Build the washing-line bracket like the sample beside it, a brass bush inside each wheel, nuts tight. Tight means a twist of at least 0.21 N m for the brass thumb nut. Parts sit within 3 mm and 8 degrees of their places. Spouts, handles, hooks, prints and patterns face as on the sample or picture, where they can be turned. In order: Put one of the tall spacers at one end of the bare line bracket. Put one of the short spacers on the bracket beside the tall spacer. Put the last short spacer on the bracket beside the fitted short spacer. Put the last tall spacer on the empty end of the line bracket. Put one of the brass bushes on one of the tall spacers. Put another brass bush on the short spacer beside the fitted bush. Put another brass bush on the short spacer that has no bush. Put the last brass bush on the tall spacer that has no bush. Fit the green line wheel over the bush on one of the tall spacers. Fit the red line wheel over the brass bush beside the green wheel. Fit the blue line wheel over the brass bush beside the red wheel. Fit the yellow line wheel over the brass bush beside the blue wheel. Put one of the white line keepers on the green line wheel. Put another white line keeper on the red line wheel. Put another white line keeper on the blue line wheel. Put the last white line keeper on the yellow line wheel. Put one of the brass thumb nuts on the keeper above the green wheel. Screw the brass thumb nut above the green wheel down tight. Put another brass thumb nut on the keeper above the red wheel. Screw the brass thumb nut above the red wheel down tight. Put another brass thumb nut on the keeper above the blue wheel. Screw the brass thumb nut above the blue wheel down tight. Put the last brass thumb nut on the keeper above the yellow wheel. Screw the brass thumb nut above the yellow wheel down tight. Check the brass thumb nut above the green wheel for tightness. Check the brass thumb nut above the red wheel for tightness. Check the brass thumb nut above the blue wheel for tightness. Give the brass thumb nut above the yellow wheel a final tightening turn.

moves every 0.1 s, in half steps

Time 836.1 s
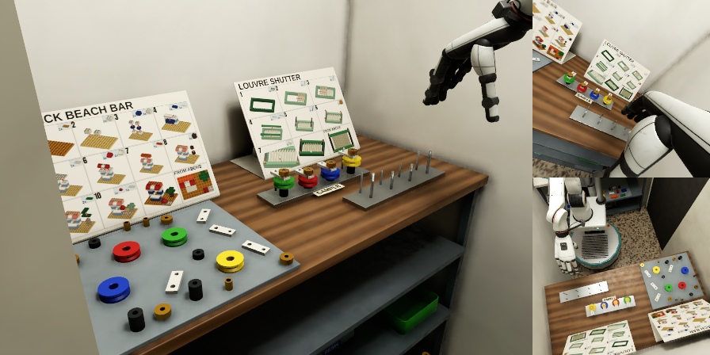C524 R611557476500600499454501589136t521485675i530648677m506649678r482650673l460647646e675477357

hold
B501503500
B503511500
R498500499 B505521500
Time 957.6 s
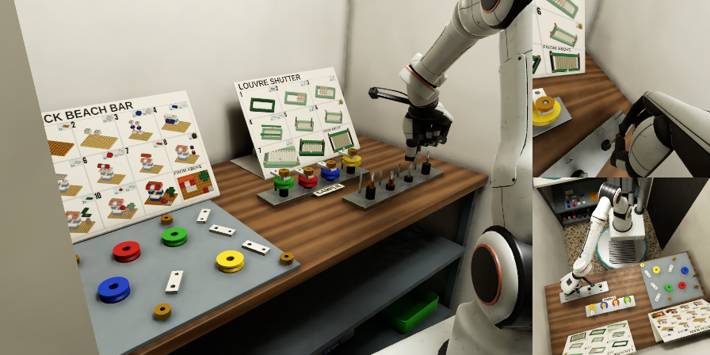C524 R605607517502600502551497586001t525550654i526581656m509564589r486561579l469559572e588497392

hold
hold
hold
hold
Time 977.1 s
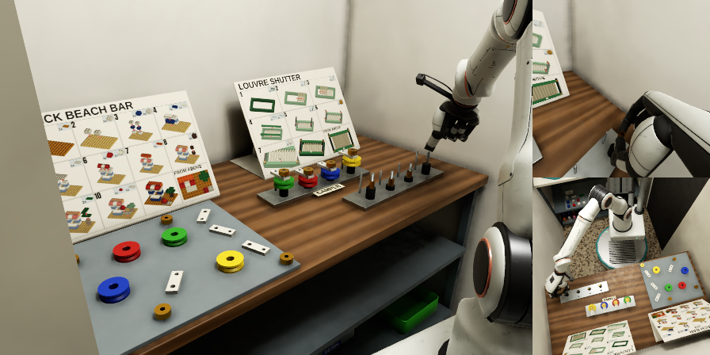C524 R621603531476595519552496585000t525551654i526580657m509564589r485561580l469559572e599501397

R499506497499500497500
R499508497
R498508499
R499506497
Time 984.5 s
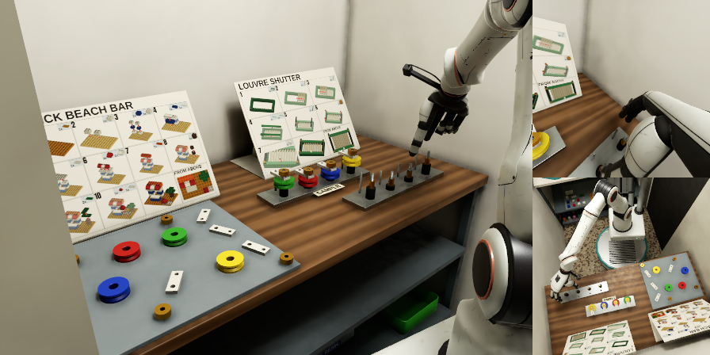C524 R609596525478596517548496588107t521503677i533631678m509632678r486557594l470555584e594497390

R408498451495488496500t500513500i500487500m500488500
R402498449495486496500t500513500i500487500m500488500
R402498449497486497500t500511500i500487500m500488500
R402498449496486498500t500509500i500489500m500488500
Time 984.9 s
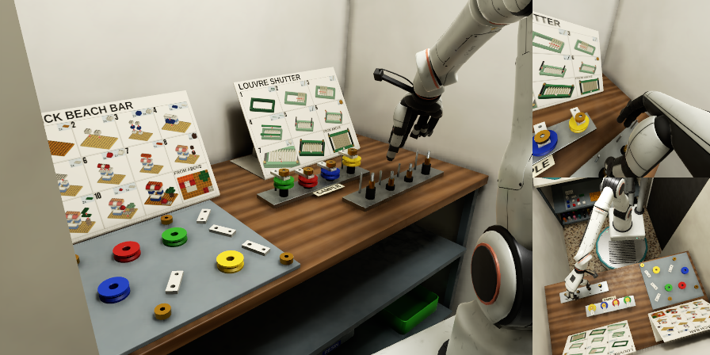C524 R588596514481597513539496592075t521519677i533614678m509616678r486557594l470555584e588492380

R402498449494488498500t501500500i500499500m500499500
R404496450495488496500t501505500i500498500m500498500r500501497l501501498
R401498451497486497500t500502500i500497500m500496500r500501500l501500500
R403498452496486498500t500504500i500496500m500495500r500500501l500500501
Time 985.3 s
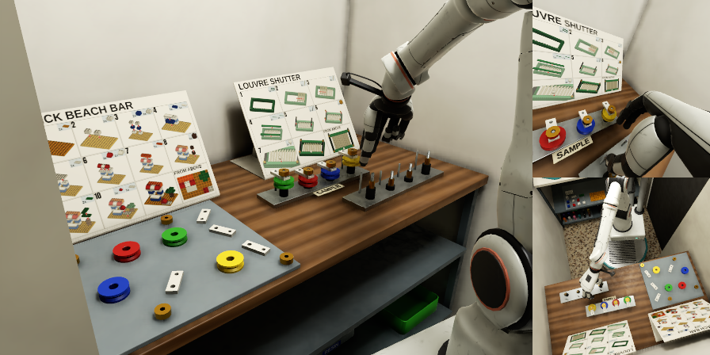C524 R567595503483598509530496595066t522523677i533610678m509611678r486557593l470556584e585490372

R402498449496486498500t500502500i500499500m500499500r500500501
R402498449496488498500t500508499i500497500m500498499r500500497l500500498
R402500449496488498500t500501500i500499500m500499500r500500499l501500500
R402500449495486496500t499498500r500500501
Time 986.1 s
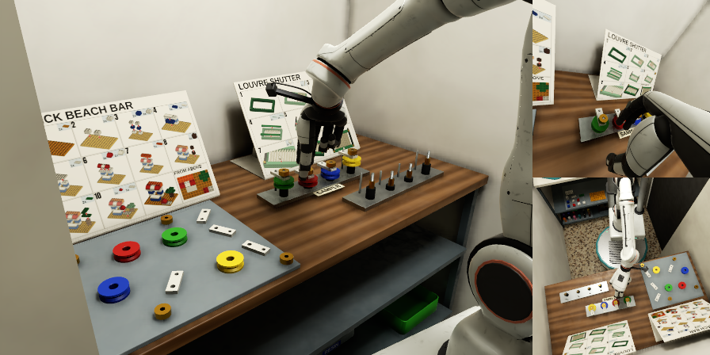C524 R525595481489599504511498599063t521524676i533608678m509609678r486557594l470555585e581489363

R404498450497488497500
R402498449497486497500
R404498450497486497500
R404500450499486497500
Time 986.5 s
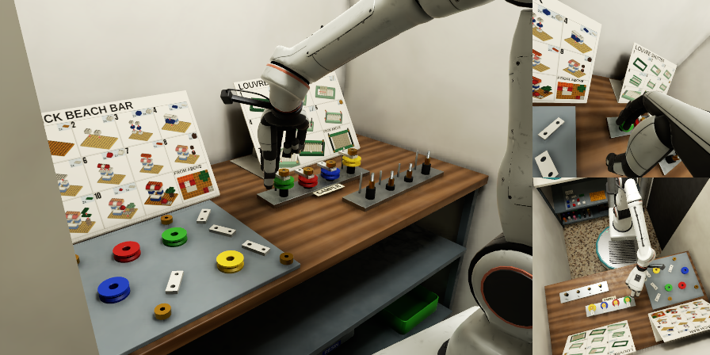C524 R503595470493600502502498600063t521524676i533608678m509609678r486557594l470555585e577489364

R406498451498486499500
R404500450496488498500
R404500450497488497500
R404502450499486497500
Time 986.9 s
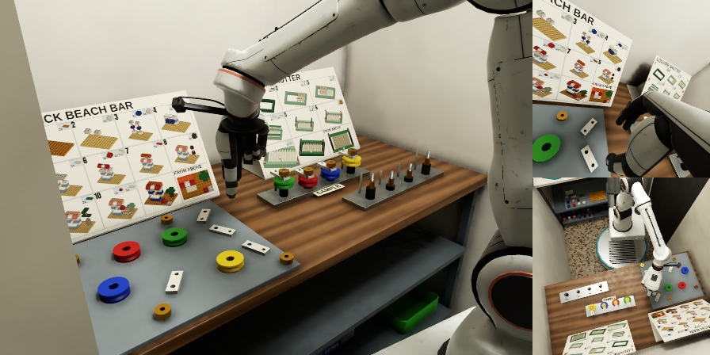C524 R482595459496600501492499600063t521524676i533608678m509609678r486557594l470555585e569491367

R404506450499486497500
R406516451499486497500
R411526453499488497500
R422538458499490497500
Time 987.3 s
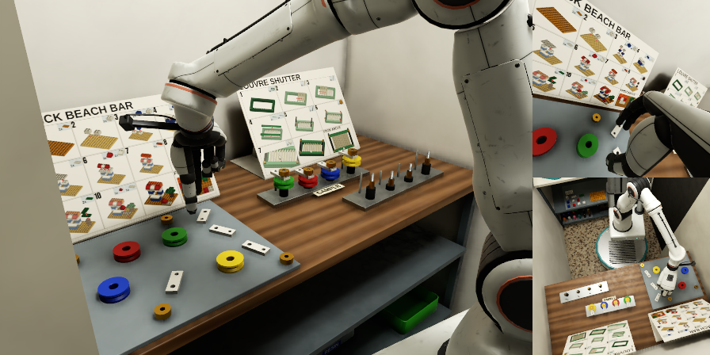C524 R462600448500600501483499599063t521524676i533608678m509609678r486557594l470555585e558494369

R434556465498490499500
R456560477
R479550489
R495530496
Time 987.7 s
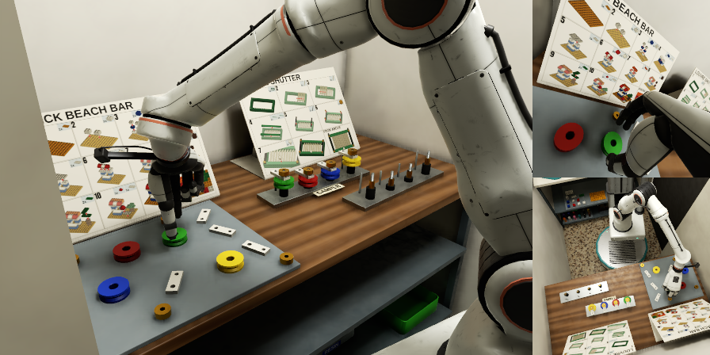C524 R453611443501600500480500598063t521524676i533608678m509609678r486557594l470555585e548499372

R504512500
hold
hold
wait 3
R504498502
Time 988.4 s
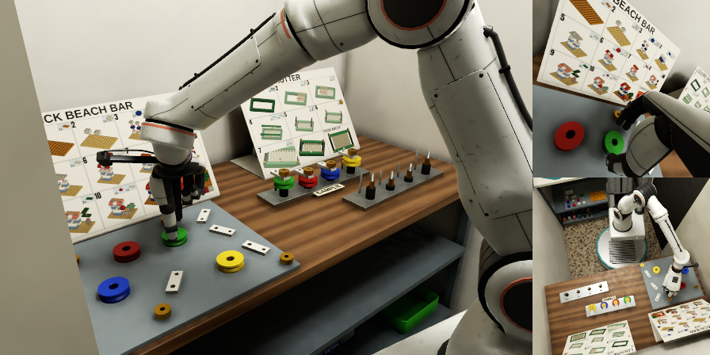C524 R453612444500600500480500598063t521524676i533608678m509609678r486557594l470555585e548499372

R506498502
R504498500
hold
hold
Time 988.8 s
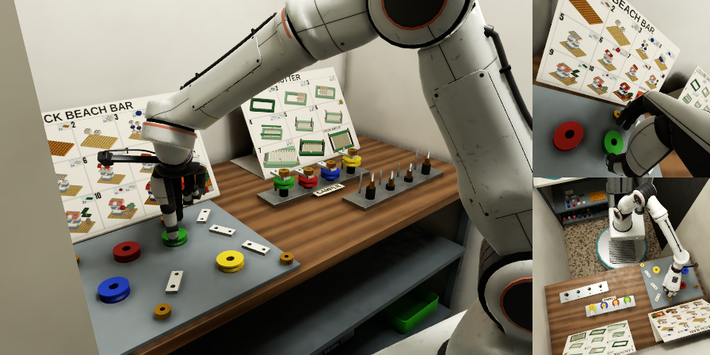C524 R454612444500600500480500598063t521524676i533608678m509609678r486557594l470555585e548499372

R503504499
R503512497
R503518497
R503518497
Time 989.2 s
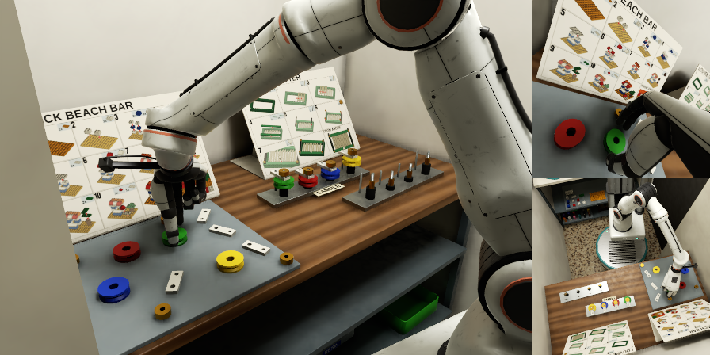C524 R454616443500600500479500598063t521524676i533608678m509609678r486557594l470555585e547500372

R503514499
R503510499
hold
hold
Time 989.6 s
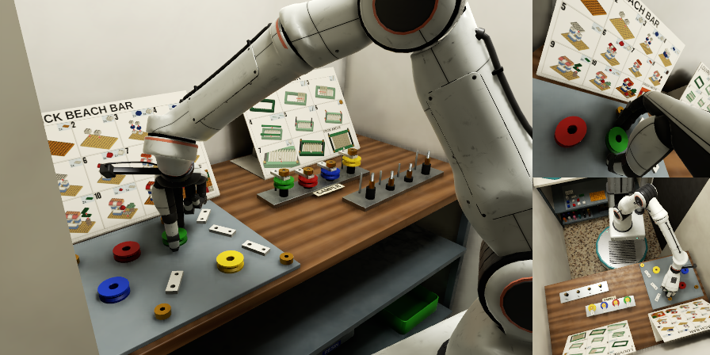C524 R454618443500600500480500598063t521524676i533608678m509609678r486557594l470555585e546500373

hold
Rt500505500i500496500m500495500
hold
Rt500505500i500496500m500495500
Rt500504500i500496500m500495500
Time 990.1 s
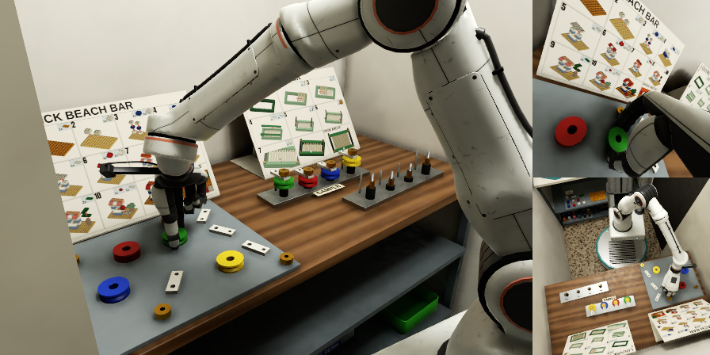C524 R454618443500600500480500598053t522529677i533604678m509603678r486557594l470555585e546500373

Rt500504500i500496500m500495500
Rt500504500i500496500m500495500
Rt500499500i500496500m500501500
Rt499500500i500501500m500499500
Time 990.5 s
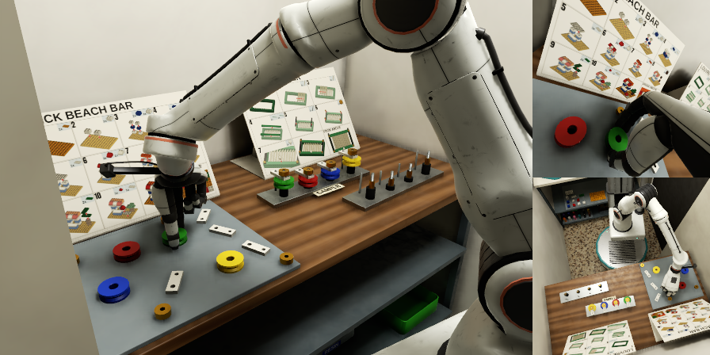C524 R454618443500600500480500598049t522530677i533600678m509601678r486557594l470555585e546500373

Rt500506499i500499500m500497499r500500499l500500499
Rt501512498i500497499m500495498r500500496l501500496
Rt501514498i500494499m500494498l501501496
Rt501512498r500500496l501501496
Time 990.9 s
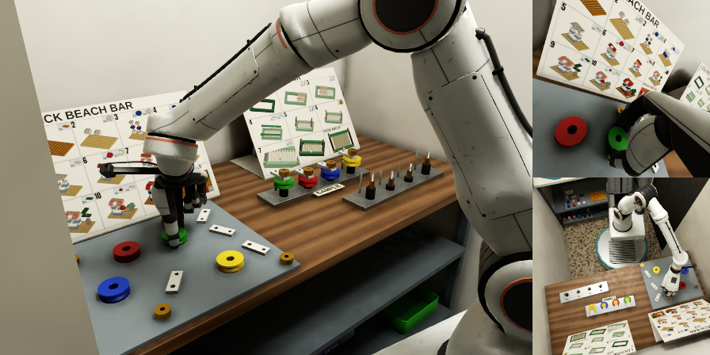C524 R454618443500600500480500598046t522532676i534600678m509600678r486557590l470556581e546500373

Rt501512498i499494499m500493499r500500496l501501496
Rr500500496
Rr500501496l501501497
Rr500501496l500501497
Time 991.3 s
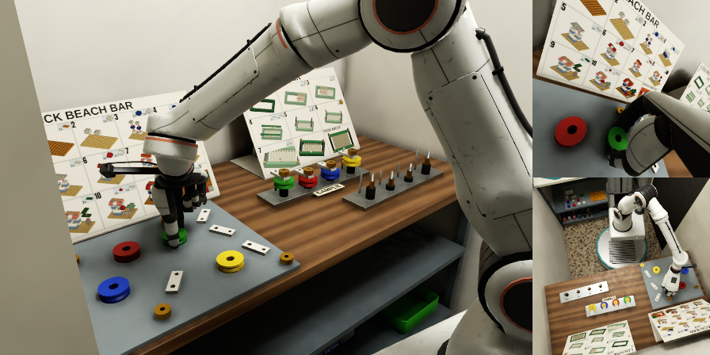C524 R454618443500600500480500598046t522532677i534600678m509599678r486557585l470557577e546500373

hold
R503492499r500501496l500501497
R503480499
R506458502
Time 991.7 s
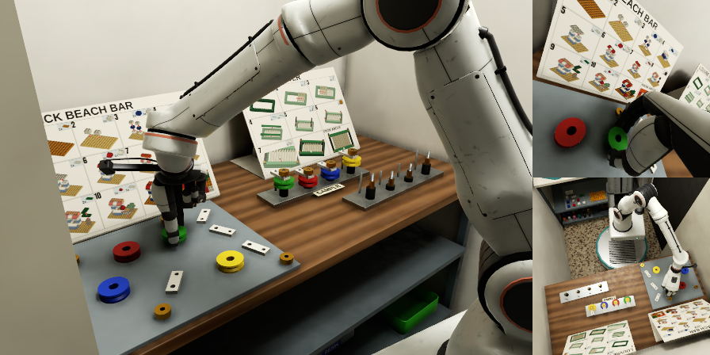C524 R454615443500600500479500598046t522532677i534600678m509599678r486558581l470558573e547500372

R514436504r499502498l500501499
R534426512500502500500
R557428520501506498500
R577440529501508498500
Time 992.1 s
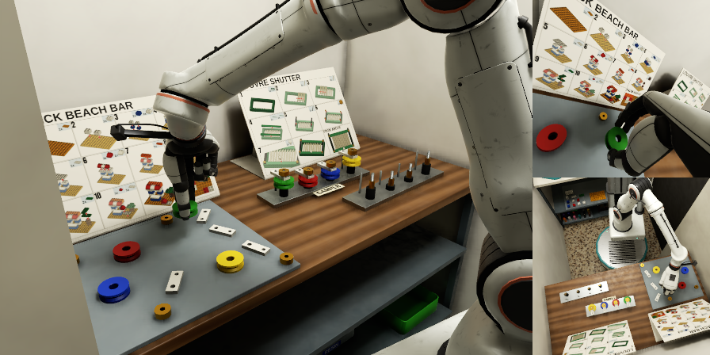C524 R463600447500600501482499598046t522532677i534600678m509599678r486560580l469559573e556495369

R587456535500510500500
R596470539500510500500
R599482538500510500500
R599490538501510498500
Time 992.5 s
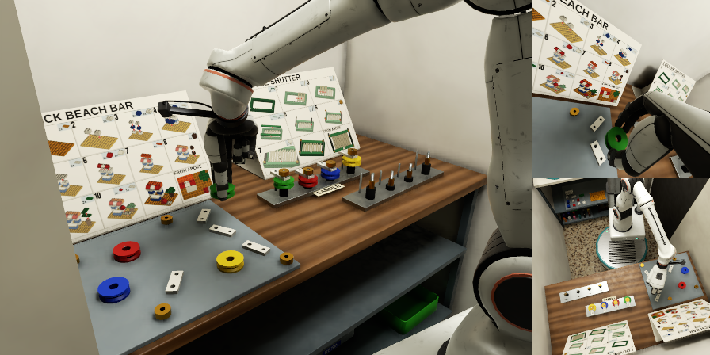C524 R483594455499600500490500599046t522532677i534600678m509599678r486560580l469559573e568491366

R601496539501510498500
R601498539501510498500
R599498538501508498500
R598498540501510498500
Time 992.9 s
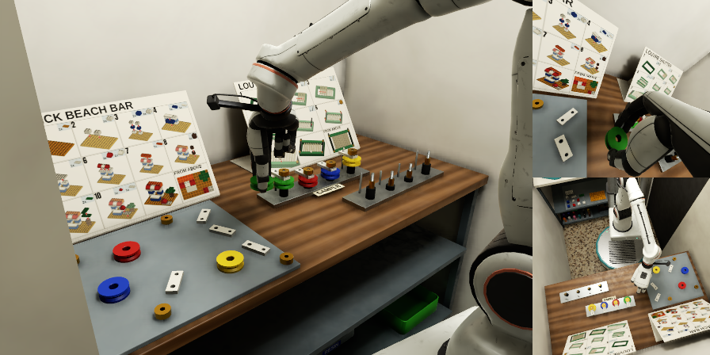C524 R505594464499600500496500600046t522532677i534600678m509599678r486560580l469559573e577489363

R598498540501510498500
R599498538501510498500
R599498538501510498500
R598498540501510498500
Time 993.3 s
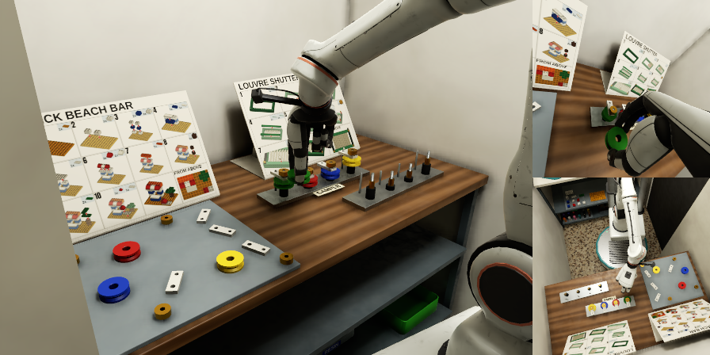C524 R526594473499600500503500600046t522532677i534600678m509599678r486560580l469559573e582488360

R599500538501510498500
R597500538503510499500
R597498538503510497500
R599498538502510496500
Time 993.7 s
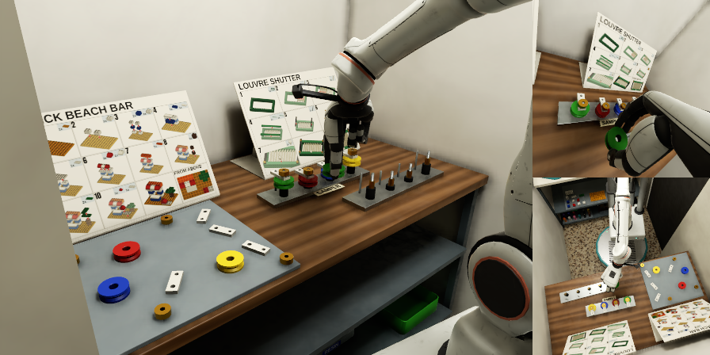C524 R548594481499600500511500599046t522532677i534600678m509599678r486560580l469559573e584488359

R598498540501510498500
R593498538503508499500
R586500533
R569506527502502496500
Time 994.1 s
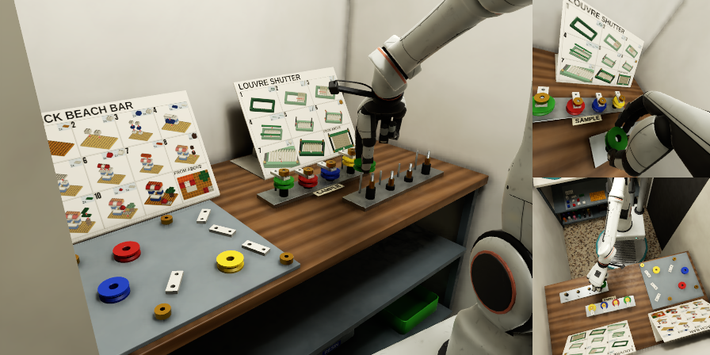C524 R567595489499600501515500599046t522532677i534600678m509599678r486560580l469559573e585488362

R544512519
R522512510501502498500
R508504501
hold
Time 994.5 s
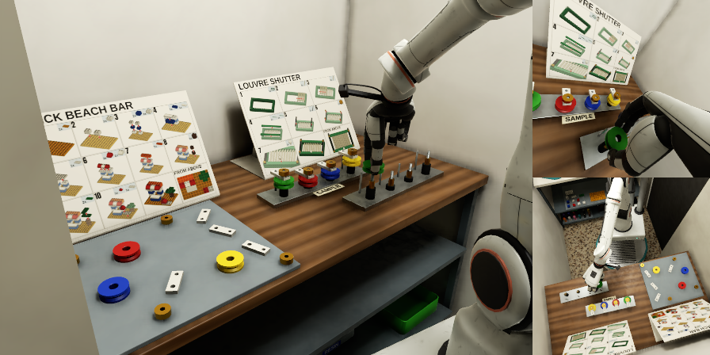C524 R572597491500600501516499599046t522532677i534600678m509599678r486560580l469559573e585489365

hold
hold
hold
hold
R499500497
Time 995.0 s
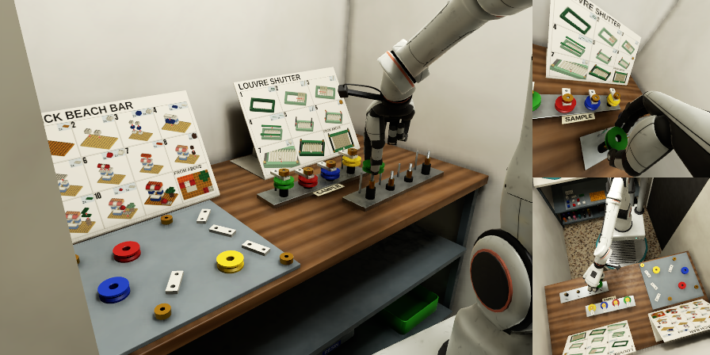C524 R572597491500600501516499599046t522532677i534600678m509599678r486560580l469559573e585489364

hold
hold
hold
R501508498
R501516498502500501500
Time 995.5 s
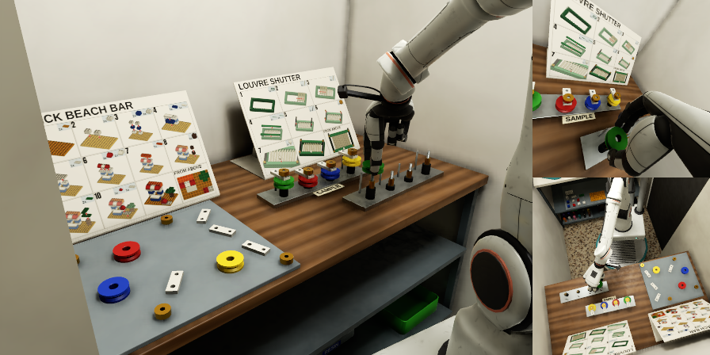C524 R571597491500600501516499599046t522532677i534600678m509599678r486560580l469559573e585489365

R503524499
R503524499
R501520498
R501514498
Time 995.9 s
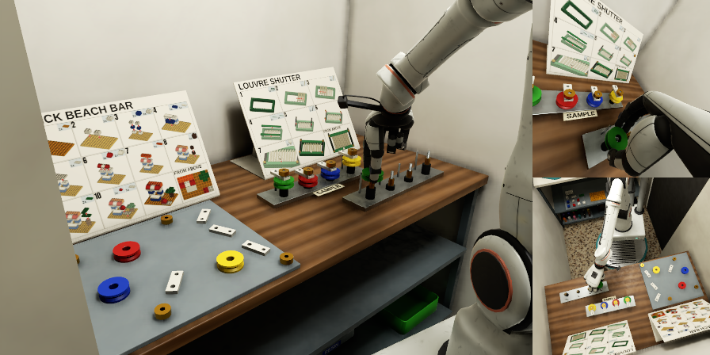C524 R572603491500600502516499599046t522532677i534600678m509599678r486560580l469559573e585489367

hold
R500500500
hold
hold
R501500498
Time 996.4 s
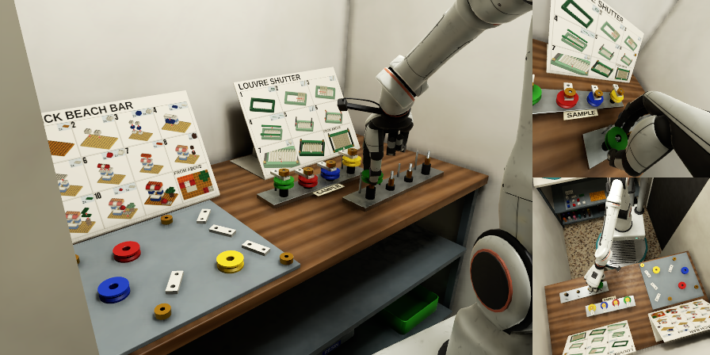C524 R572604491500600502516498599046t522532677i534600678m509599678r486560580l469559573e584489367

R501502498
R502502501
R500502500
hold
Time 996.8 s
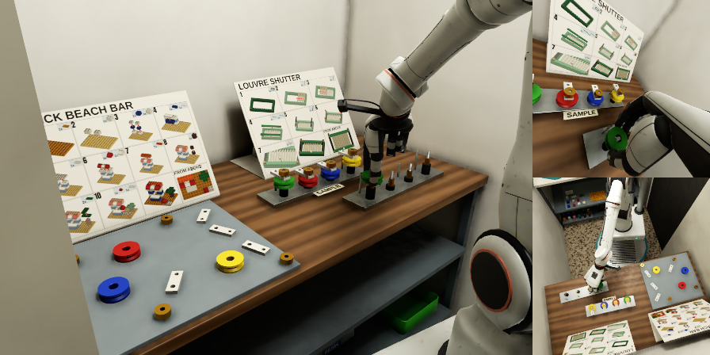C524 R572604491500600502516498599046t522532677i534600678m509599678r486560580l469559573e584489368

R502500496
hold
R503500499
R502502501
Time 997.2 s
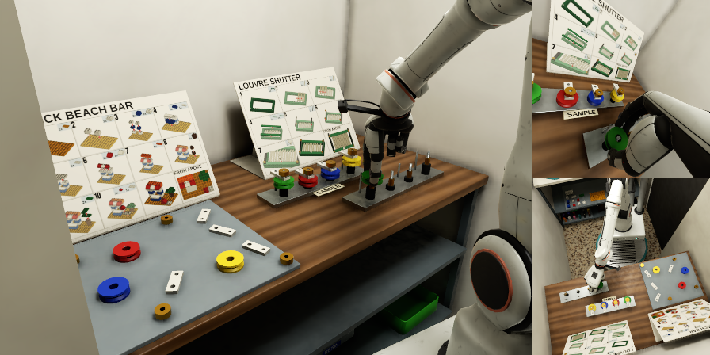C524 R572604491500600502516498599046t522532677i534600678m509599678r486560580l469559573e584489368

hold
R500502500
R499502497
R499504497
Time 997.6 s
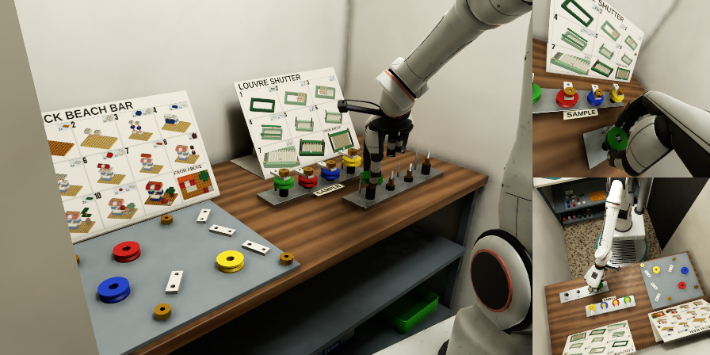C524 R572604491500600502516498599046t522532677i534600678m509599678r486560580l469559573e584489368

R501506498
R501508498
R501512498
R500498500
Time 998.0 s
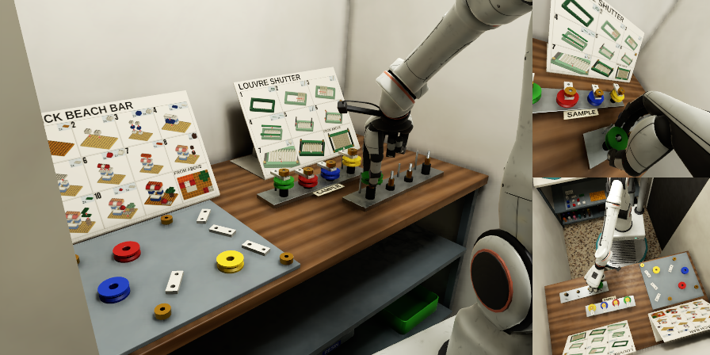C524 R572605491500600502516498599046t522532677i534600678m509599678r486560580l469559573e584489368

R501496498
hold
hold
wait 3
R501496498
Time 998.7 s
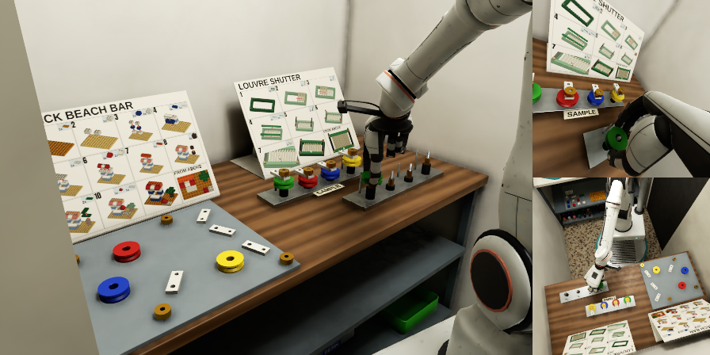C524 R572605491500600502516498599046t522532677i534600678m509599678r486560580l469559573e584489368

hold
R501496498
R501498498
R501500498
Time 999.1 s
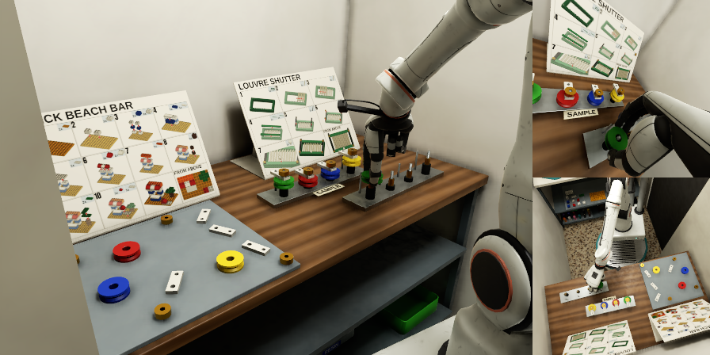C524 R572604491500600502516498599046t522532677i534600678m509599678r486560580l469559573e584489367

R501504498
R501506498
R501508498
R501512498
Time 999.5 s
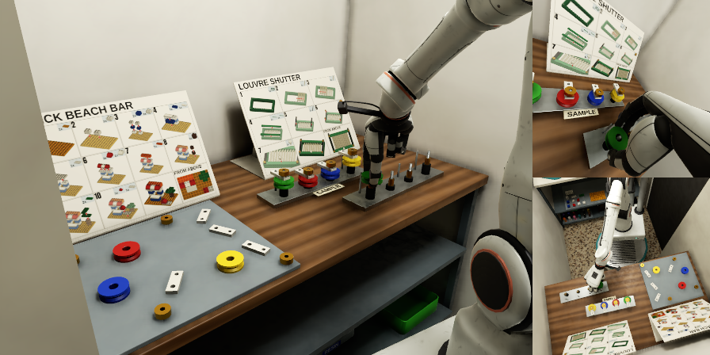C524 R572605491500600502516498599046t522532677i534600678m509599678r486560580l469559573e584489368

R501498498
hold
hold
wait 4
R501496498
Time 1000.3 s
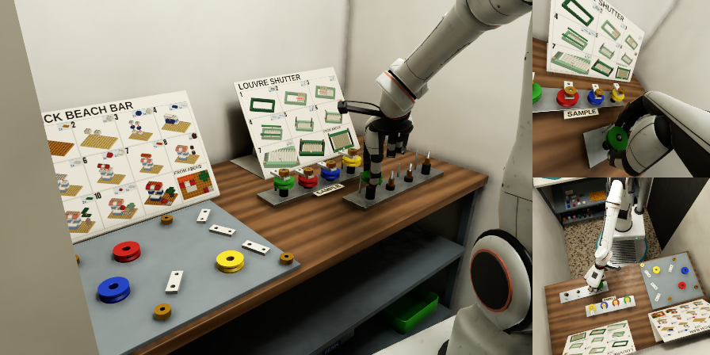C524 R572605491500600502516498599045t522532677i534600678m509599678r486560580l469559573e584489368

R503494499
hold
R502500501
R502502501
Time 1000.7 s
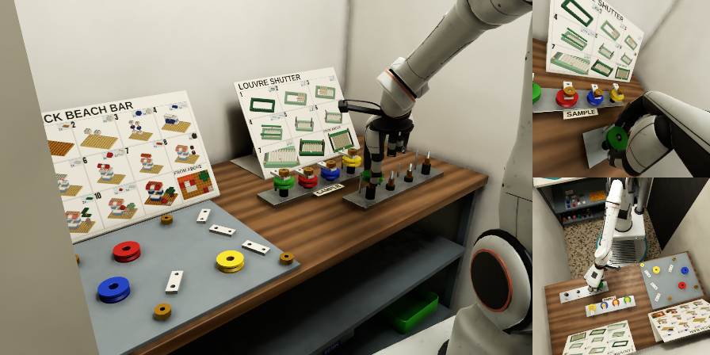C524 R572605491500600502516498599045t522532677i534600678m509599678r486560580l469559573e584489368

R502504501
R501506498
R501508498
R501508498t500512498m500494497r500501499
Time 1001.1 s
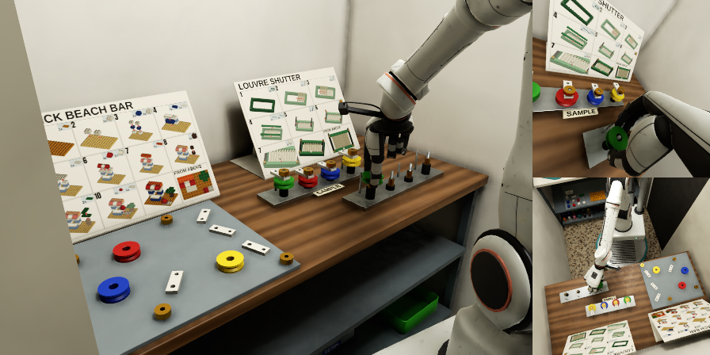C524 R572606491500600502516498599045t522533677i534600678m509599678r486560580l469559573e584489368

R501512498
R500514500
R500510500
R501508498
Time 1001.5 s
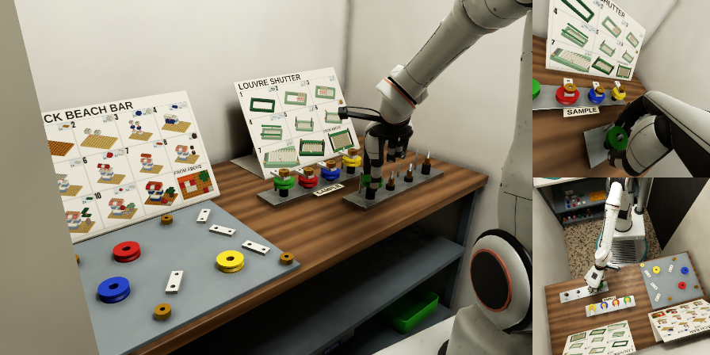C524 R572608491500600501516499599045t521532677i534600678m509598677r486561579l469559573e584490370

R501506498
hold
hold
hold
Rt500506499i500497499m500497499
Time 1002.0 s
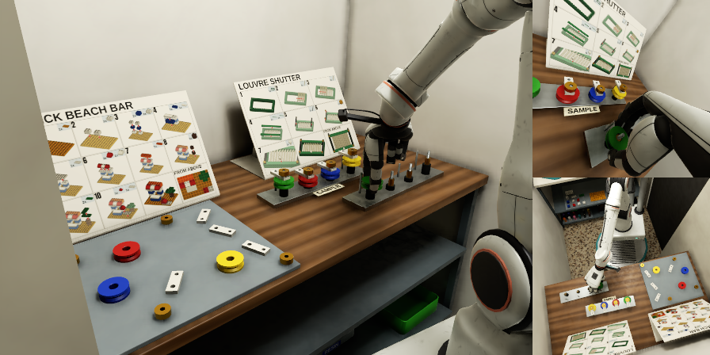C524 R572609491500600502516498599045t521532677i534600678m509598677r486561579l469559573e584490370

Rt500501500i500499500m500499500
Rt500499500i500501500m500501500
Rt500499500i500502500m500502500
Rt500498500i500503500m500502500
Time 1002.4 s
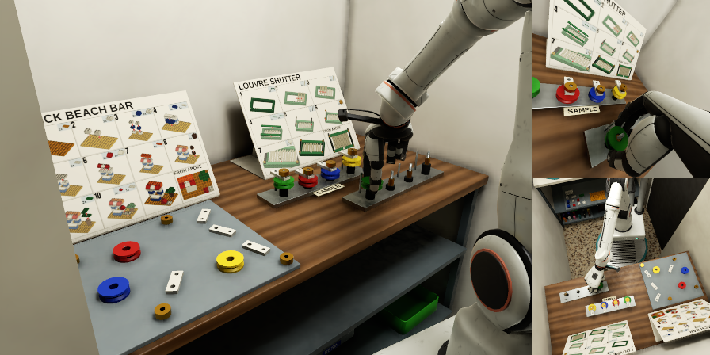C524 R572609491500600502516498599050t521530677i534602678m509601677r486561579l469559573e584490370

Rt500498500i500503500m500503500
Rt500494500i500505500m500506500r500498503l500499502
Rt500495500m500506500r500497509l501497507
Rt500497500i500503500r500499507l500498505
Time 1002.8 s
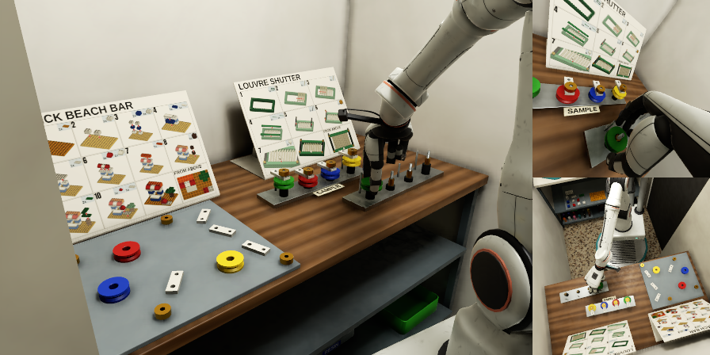C524 R572609491500600502516498599060t521525677i534607678m509607677r486558585l469557577e584490370

Rr500499504l501498507
Rr500500503l501499506
Rl501498504
Rr500500503l500500502
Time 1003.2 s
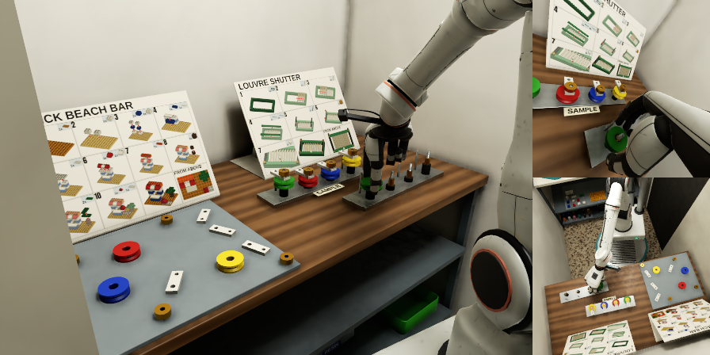C524 R572609491500600502516498599061t521525677i534608678m509607677r486558590l470555583e584490370

Rm500501501r500500503l500500501
Rr500500503
R501490498r500500503l501500501
R501474498
